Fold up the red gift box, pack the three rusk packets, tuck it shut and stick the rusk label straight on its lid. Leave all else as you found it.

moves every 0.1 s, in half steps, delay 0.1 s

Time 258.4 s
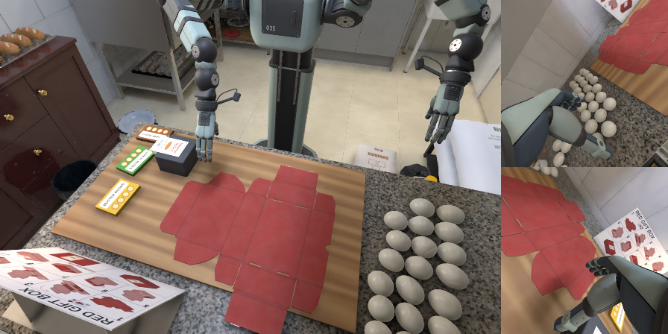C548 R467655404503600509483510402080t513485601i518593602m503594603r489594600e442569476 L619629392500600500535500594081t513510603i518411604m503411605r489410602e595538447

R510500493 B525546508
B526549508
B525546508
B521539507
B515528505
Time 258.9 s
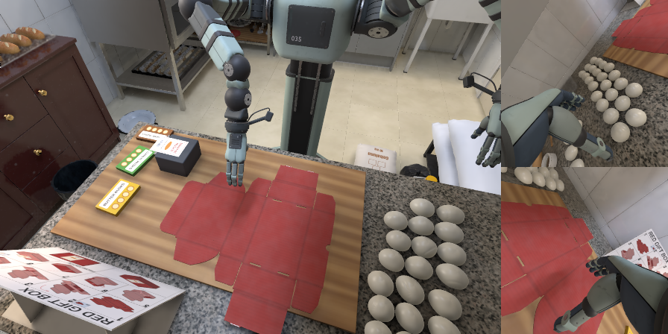C548 R493655378501599510486510401080t513485601i518593602m503594603r489594600e465569450 L646631371499600501532500595081t513510603i518411604m503411605r489410602e619538426

B508515502
hold
hold
hold
hold
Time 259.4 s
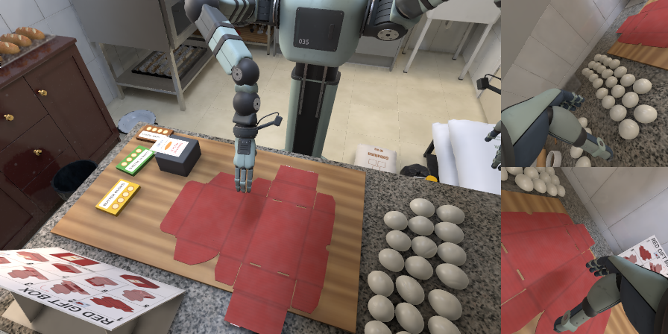C548 R495655376502600510487510401080t513485601i518593602m503594603r489594600e467569447 L648630370500600500532500595081t513510603i518411604m503411605r489410602e622538423

hold
hold
hold
hold
hold
